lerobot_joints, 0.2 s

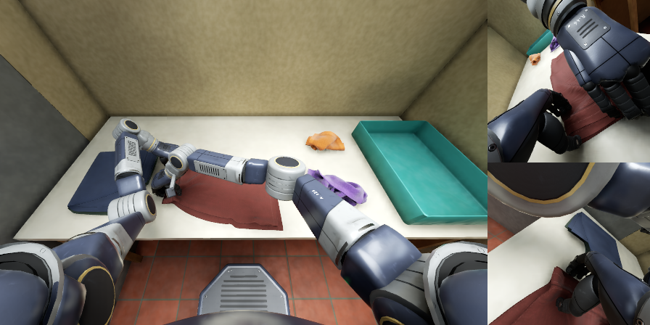R joints -27 68 -76 43 82 -50 -29, 418 292 29, 0 -2 -100, 0 100 -2, 52, tips 15 13 124, 21 80 125, 4 80 125, -12 81 121, -28 82 109. L joints 24 51 -1 43 40 -108 -105, 545 292 28, 0 -6 -100, 0 100 -6, 53, tips 15 -13 125, 21 -81 125, 4 -80 125, -12 -81 121, -28 -83 110. Torso joints 567. Base. Head 0 52. Camera 110 2 621, 62 0 -79, 0 -100 0
{"right_j1.pos": -26.7, "right_j2.pos": 67.9, "right_j3.pos": -76.4, "right_j4.pos": 42.6, "right_j5.pos": 81.6, "right_j6.pos": -49.6, "right_j7.pos": -28.8, "right_grip.pos": 54, "right_thumb_x.pos": 15.2, "right_thumb_y.pos": 13.1, "right_thumb_z.pos": 124.4, "right_index_x.pos": 20.9, "right_index_y.pos": 80.4, "right_index_z.pos": 125.1, "right_middle_x.pos": 3.9, "right_middle_y.pos": 80.1, "right_middle_z.pos": 125.4, "right_ring_x.pos": -12.2, "right_ring_y.pos": 81.1, "right_ring_z.pos": 121.4, "right_little_x.pos": -28.0, "right_little_y.pos": 82.5, "right_little_z.pos": 109.3, "left_j1.pos": 23.9, "left_j2.pos": 51.5, "left_j3.pos": -1.3, "left_j4.pos": 43.4, "left_j5.pos": 40.1, "left_j6.pos": -108.4, "left_j7.pos": -104.7, "left_grip.pos": 55, "left_thumb_x.pos": 14.8, "left_thumb_y.pos": -13.0, "left_thumb_z.pos": 124.5, "left_index_x.pos": 21.0, "left_index_y.pos": -80.8, "left_index_z.pos": 125.3, "left_middle_x.pos": 4.3, "left_middle_y.pos": -80.4, "left_middle_z.pos": 125.1, "left_ring_x.pos": -12.3, "left_ring_y.pos": -80.8, "left_ring_z.pos": 121.4, "left_little_x.pos": -27.7, "left_little_y.pos": -82.7, "left_little_z.pos": 109.5, "t1.pos": 566.6, "forward.pos": 0.0, "left.pos": 0.0, "turn_left.pos": 0.0, "pan.pos": 0.0, "tilt.pos": 51.7}

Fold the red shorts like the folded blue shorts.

{"right_j1.pos": -28.0, "right_j2.pos": 68.3, "right_j3.pos": -76.0, "right_j4.pos": 40.9, "right_j5.pos": 81.9, "right_j6.pos": -49.7, "right_j7.pos": -29.3, "right_grip.pos": 55, "right_thumb_x.pos": 15.0, "right_thumb_y.pos": 12.6, "right_thumb_z.pos": 124.0, "right_index_x.pos": 20.9, "right_index_y.pos": 81.1, "right_index_z.pos": 124.8, "right_middle_x.pos": 3.8, "right_middle_y.pos": 79.9, "right_middle_z.pos": 125.4, "right_ring_x.pos": -12.0, "right_ring_y.pos": 80.6, "right_ring_z.pos": 122.1, "right_little_x.pos": -27.9, "right_little_y.pos": 82.5, "right_little_z.pos": 109.2, "left_j1.pos": 24.5, "left_j2.pos": 52.1, "left_j3.pos": -1.4, "left_j4.pos": 42.4, "left_j5.pos": 40.0, "left_j6.pos": -108.4, "left_j7.pos": -105.5, "left_grip.pos": 55, "left_thumb_x.pos": 14.9, "left_thumb_y.pos": -12.8, "left_thumb_z.pos": 124.4, "left_index_x.pos": 20.3, "left_index_y.pos": -81.3, "left_index_z.pos": 124.9, "left_middle_x.pos": 4.2, "left_middle_y.pos": -80.5, "left_middle_z.pos": 125.7, "left_ring_x.pos": -12.4, "left_ring_y.pos": -81.0, "left_ring_z.pos": 121.5, "left_little_x.pos": -27.7, "left_little_y.pos": -82.7, "left_little_z.pos": 109.5, "t1.pos": 566.6, "forward.pos": 0.0, "left.pos": 0.0, "turn_left.pos": 0.0, "pan.pos": -0.1, "tilt.pos": 51.7}
